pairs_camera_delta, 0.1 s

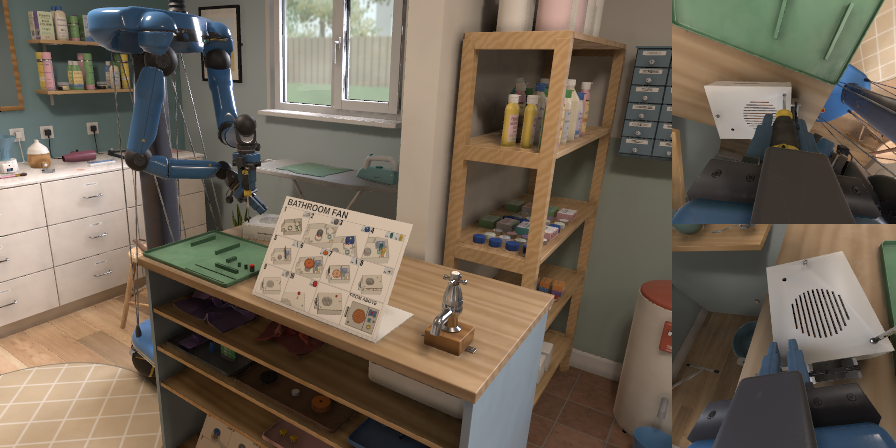R -295 -57 2041, 70 71 -2, -31 28 -91, 14. L -328 -142 1892, -1 96 30, -88 -15 45, 33. Base. Camera 639, 2 -95 -30

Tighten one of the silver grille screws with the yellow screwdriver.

R: position x=+0 y=+3 z=+0 rotation rx=+0.1 ry=-0.1 rz=+0.4 | L: position x=+0 y=-2 z=-1 rotation rx=+0.0 ry=+0.0 rz=+0.1 grip=-33 | base forward=+0 left=+0 turn_left=+0.0
